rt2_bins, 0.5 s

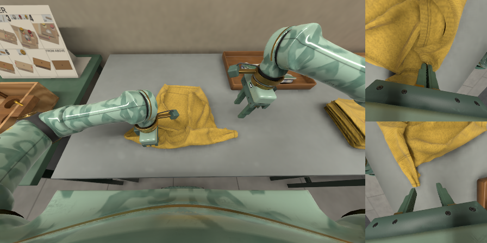R 423 -204 921, 0 9 -100, 100 0 0, 51. L 344 105 825, -1 0 -100, -99 -10 1, 3. Base. Head 0 60. Camera 168 0 1272, 50 0 -87, 0 -100 0

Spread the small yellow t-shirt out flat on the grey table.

0 128 128 128 128 128 128 137 128 128 128 128 128 128 235 128 128 128 128 128
